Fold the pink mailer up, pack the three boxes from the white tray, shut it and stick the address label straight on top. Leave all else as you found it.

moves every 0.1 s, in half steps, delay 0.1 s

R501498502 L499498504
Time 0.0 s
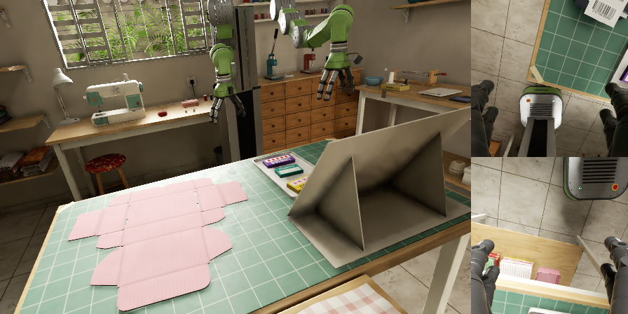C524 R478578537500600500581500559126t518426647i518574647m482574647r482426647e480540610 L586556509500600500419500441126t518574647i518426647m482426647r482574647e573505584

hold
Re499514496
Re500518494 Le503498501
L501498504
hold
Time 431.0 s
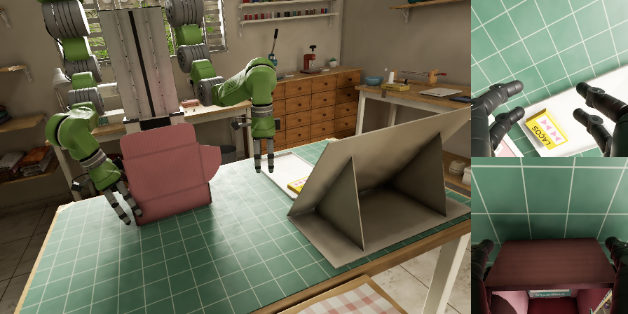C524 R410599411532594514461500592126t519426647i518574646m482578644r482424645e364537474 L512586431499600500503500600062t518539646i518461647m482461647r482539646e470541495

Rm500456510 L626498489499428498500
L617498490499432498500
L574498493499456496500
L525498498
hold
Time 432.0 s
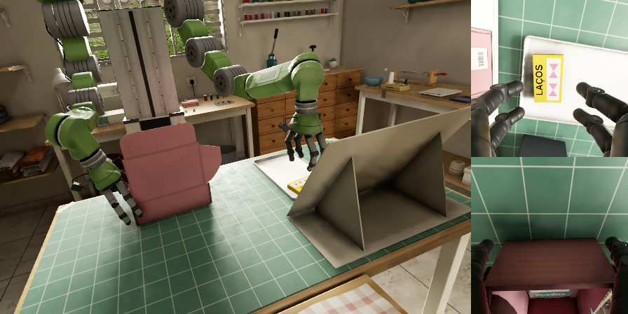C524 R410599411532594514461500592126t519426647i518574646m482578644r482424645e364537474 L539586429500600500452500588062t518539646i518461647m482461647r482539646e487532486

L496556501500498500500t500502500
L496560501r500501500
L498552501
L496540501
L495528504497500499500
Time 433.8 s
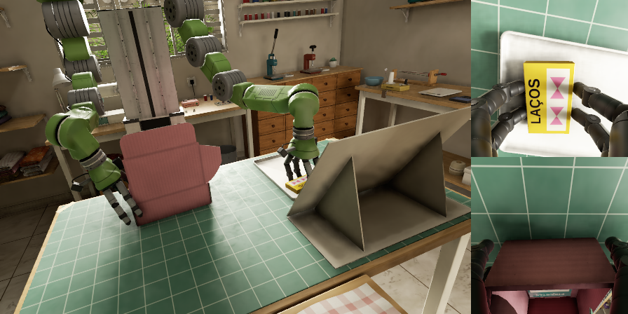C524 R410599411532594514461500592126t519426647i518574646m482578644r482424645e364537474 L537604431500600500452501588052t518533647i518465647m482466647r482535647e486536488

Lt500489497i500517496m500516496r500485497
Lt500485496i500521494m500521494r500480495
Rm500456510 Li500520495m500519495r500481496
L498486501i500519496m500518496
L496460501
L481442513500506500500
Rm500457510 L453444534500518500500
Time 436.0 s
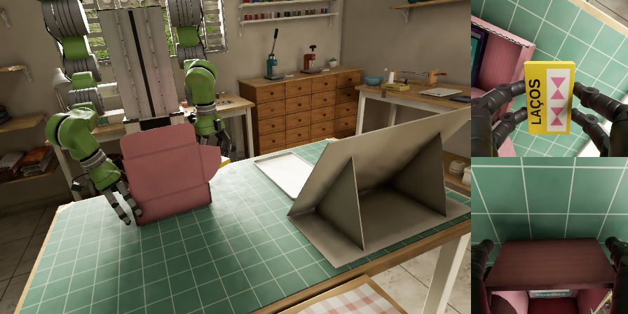C524 R410599410532594514461500592126t519426647i518574646m482580644r482424645e364537474 L467584441501600501574499568049t518532646i518467646m482468646r482533646e452544512

Rm500454511 L394498449499540503500
L393498449498522501500
L391500452
L415500465
Rm500453510 L458498483
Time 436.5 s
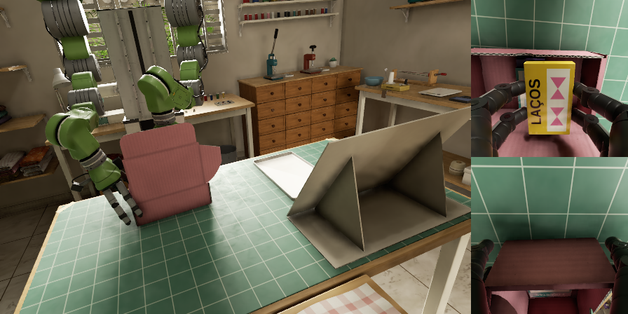C524 R410599410532594514461500592126t519426647i518574646m482580644r482424645e364537474 L439584427501600500592499540049t518532646i518467646m482468646r482533646e446542500

L489498498
Rm500453510
hold
L502500499501500502500
Rm500455510 L501504496
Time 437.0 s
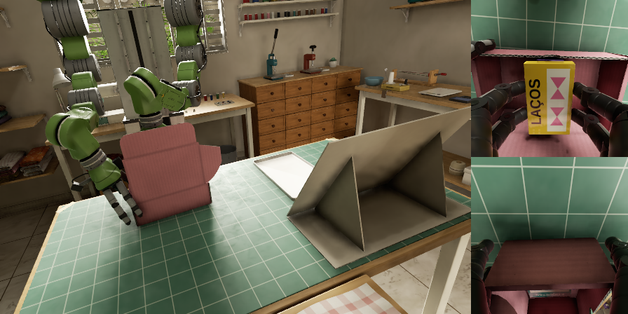C524 R410599411532594514461500592126t519426647i518574646m482578644r482424645e364537474 L433584425501600499592500540049t518532646i518467646m482468646r482533646e444542498

L507518485500502500500
L513534476499506498500
Rm500456510 L510548481
L504552492
L500546500
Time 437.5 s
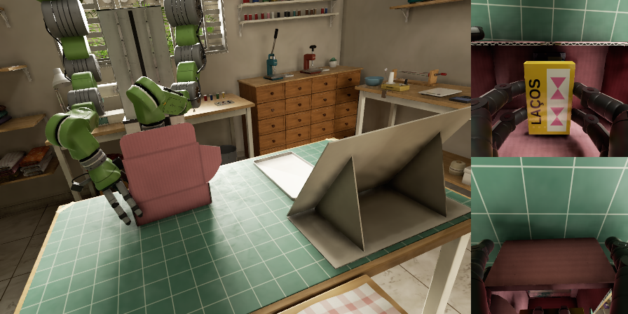C524 R410599411532594514461500592126t519426647i518574646m482578644r482424645e364537474 L435589421501600500593499538049t518532646i518467646m482468646r482533646e445543496

L499534503
L501518502
L500504500
Rm500457510
hold
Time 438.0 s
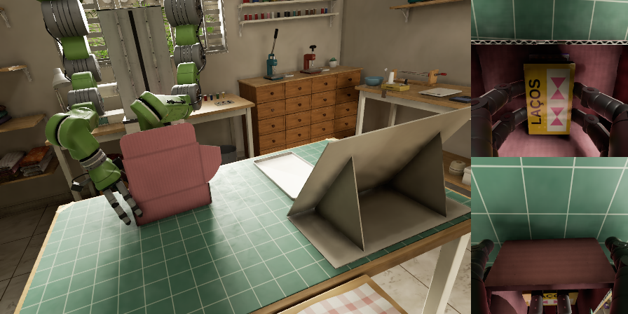C524 R410599411532594514461500592126t519426647i518574646m482578644r482424645e364537474 L435598421501600500593499538049t518532646i518467646m482468646r482533646e445545497

Lt500490498i500514497m500514497r500486497
Lt500497499i500505499m500505499r500495499
Lt500501500i500499500m500499500r500501500
Lt500501500i500499500m500499500r500501500
Lt500501500i500499500m500498500r500501500
Rm500458511 Lt500502500i500498500m500498500r500502500
Lt500506500i500495500m500494500r500506500
Lt500506500i500494500
Li500496500
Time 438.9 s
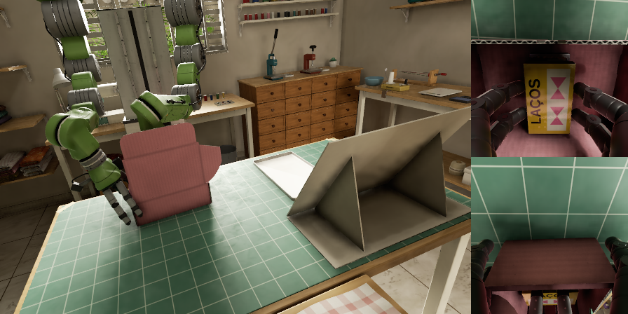C524 R410599410532594514461500592126t519426647i518574646m482580644r482424645e364537474 L435598421501600500593499538057t518536646i518463646m482464646r482537646e445545497

hold
Rm500455511 L501496502
L501478502
L500460500
L500450500
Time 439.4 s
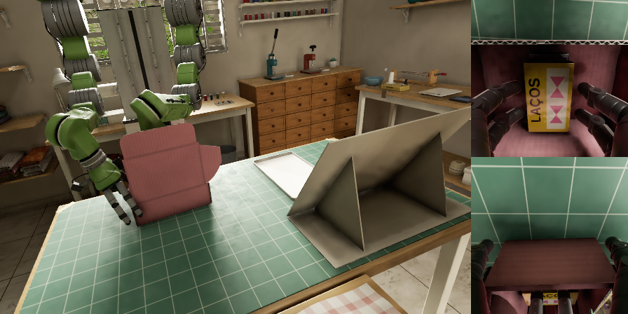C524 R410599410532594514461500592126t519426647i518574646m482580644r482424645e364537474 L435596421501600499593499538065t518540646i518459646m482460646r482541646e445545497

Rm500454511 L504450505
L532464525
L566480547500498500500
L583488559r500500501
L586488561503500501500
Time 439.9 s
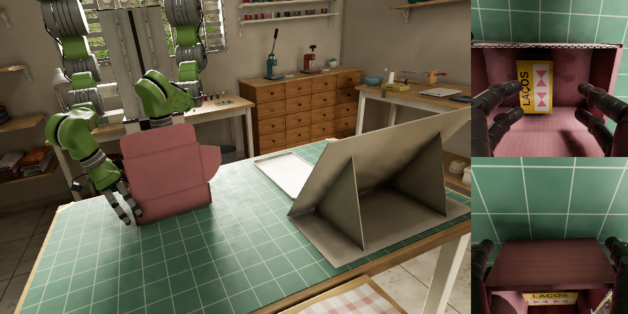C524 R410599410532594514461500592126t519426647i518574646m482580644r482424645e364537474 L440586424501600499593500538065t518540646i518459646m482460646r482541646e447543501

Rm500453510 L584488557499514503500
L583488553496530506500
L575490543494544506500
L567490533492554507500
L563490528491558510500
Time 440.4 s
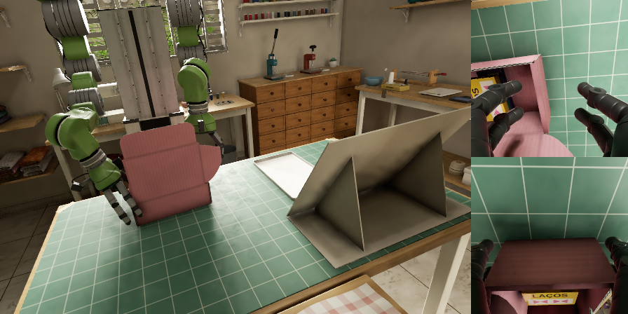C524 R410599411532594514461500592126t519426647i518574646m482578644r482424645e364537474 L463582440495600496598506520065t518540646i518459646m482460646r482541647e452543514

L561492527491556510500
L560492525489556510500
Rm500456510 L556492525490554508500
L535494515493534505500
L510498505498512501500
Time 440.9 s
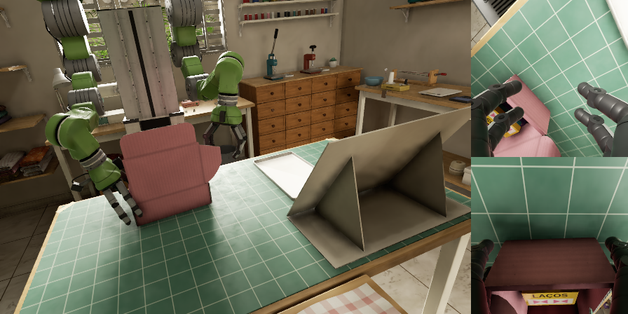C524 R410599411532594514461500592126t519426647i518574646m482578644r482424645e364537474 L479580447482598491594514468065t518540646i518459646m482460646r482541647e455540517

hold
L498500501
Rm500457510 Lt500501501
Lt500505502i500495502m500495502r500505501
Lt500513503i500484503m500484503r500516502
Lt500524502i500474502m500474502r500526501
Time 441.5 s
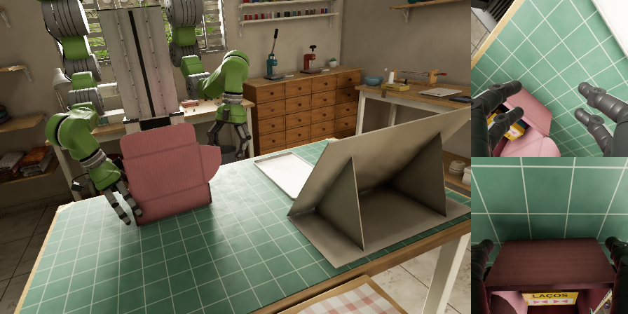C524 R410599411532594514461500592126t519426647i518574646m482578644r482424645e364537474 L481579447481598492592514463068t518542647i518458647m482458647r482542647e456539517

Lt500526499i500473499m500473499r500527499
Rm500458511 Lt500516498i500482497r500519497
Lt500510498r500509498
Lt500506499m500497499
Rm500456511 Lt500503499
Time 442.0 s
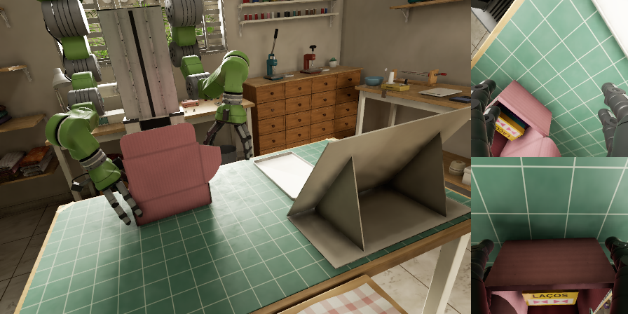C524 R410599410532594514461500592126t519426647i518574646m482580644r482424645e364537474 L481579447481598492592514463126t518572648i518427647m482427647r482573647e456539517

L500500500500502500500t500494499i500502500m500502499r500497500
Rm500455511 L502500495496508501500t500487500i500508500m500508500r500491500
L504500488492516503500t500488500i500512500m500511500r500488500
L507502485492520503500t500490500i500511500m500511500r500489500
Rm500455511 L507502485492520501500t500494500i500511500m500510500r500489500
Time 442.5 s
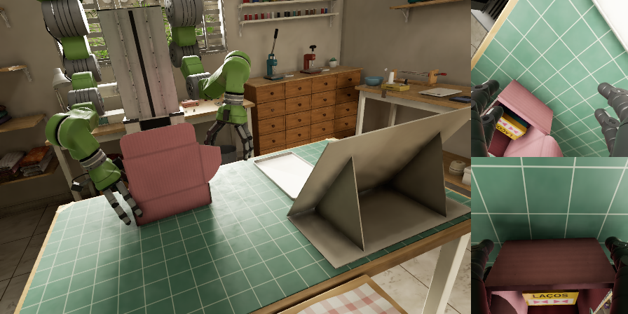C524 R410599410532594514461500592126t519426647i518574646m482580644r482424645e364537474 L481580446480597490589514457113t518563647i518434647m482434647r482565647e456539516

Rm500454511 L508500487492518501500t500495500i500511500m500510500r500489500
L508500487492518503500t500496500i500511500m500510500r500489500
L507502485492520503500t500495500i500511500m500510500r500489500
L507500485492520501500t500493500i500511496m500510498r500489496
L506500487492520501500t500492499i500511491m500511493r500489491
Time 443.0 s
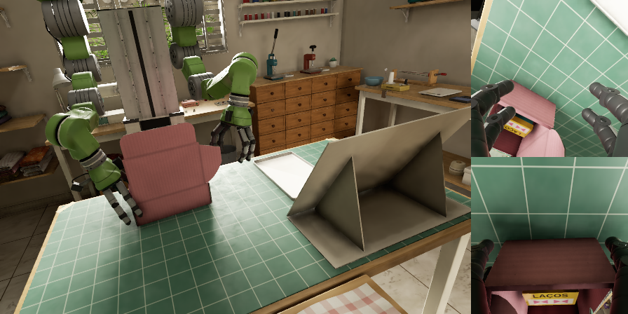C524 R410599410532594514461500592126t519426647i518574646m482580644r482424645e364537474 L483580442476596488579512440087t518554647i518451647m482450647r482549647e459539512

Rm500453510 L507500485490520501500t500492499i500512485m500512488r500488485
L507502485491520503500t500492496i500511488m500512486r500489488
L507502485492518503500t500491492i500505493m500511490r500491492
L505500485492518501500t500491489i500504497m500503495r500496497
L507500485492520501500t500488488i500503499m500503498r500498499
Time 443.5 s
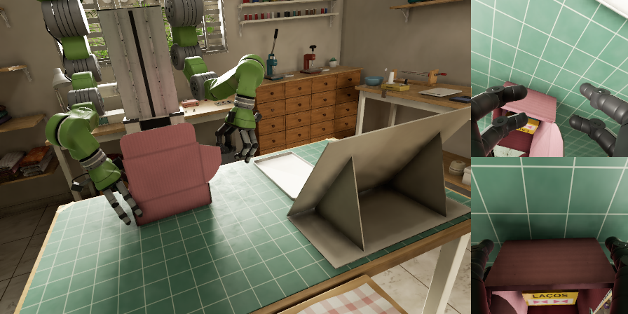C524 R410599411532594514461500592126t519426647i518574646m482578644r482424645e364537474 L485581437471595485567509426056t518541643i518469632m482469632r482530632e462538509

Rm500455510 L507502485492520503500t500491494i500500499m500503499r500498499
L509500484492518503500t500498503i500504498m500508498r500493498
Rm500456510 L508500482490518501500t500504502i500501500m500501500r500499500
L509500478490520501500t500500497r500501501
L509502471492520501500t500497495i500500501
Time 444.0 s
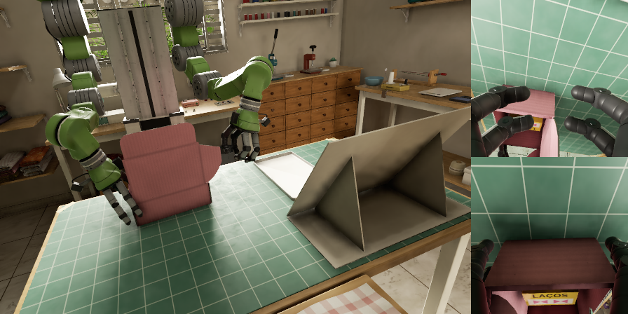C524 R410599411532594514461500592126t519426647i518574646m482578644r482424645e364537474 L488581433466593484552504415044t518532636i518472630m482475630r482525630e465537505

L509502467494516502500t500496496
Rm500457510 L510500462494512502500t500501500i500502500m500501500r500499500
L509500461t500498500i500501500m500499500r500501500
L507498459497502499500i500499500
L505498460t500498499i500499500m500499500r500501500
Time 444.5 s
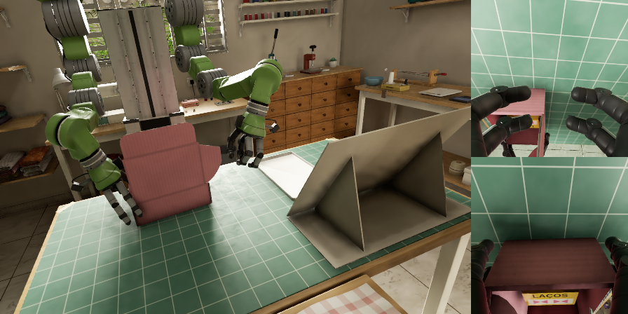C524 R410599411532594514461500592126t519426647i518574646m482578644r482424645e364537474 L490581424462591484540500408041t518530631i518473631m482473630r482527631e471534497

L493498462
Rm500458511 L483500470
L486500484
L494498494
Rm500456511
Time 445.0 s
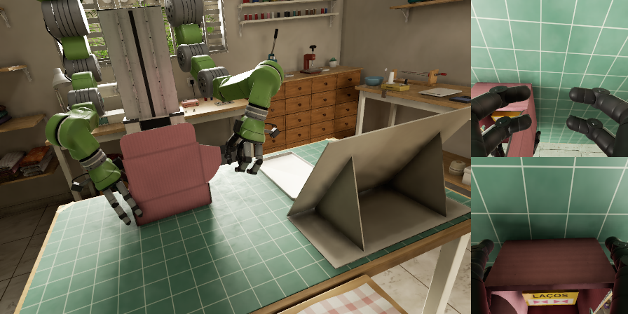C524 R410599410532594514461500592126t519426647i518574646m482580643r482424645e364537474 L489581415463591484540500408040t518528630i518472631m482472630r482528631e472532491

hold
L496500501
Rm500455511 L484500497
L472500493
L465500491
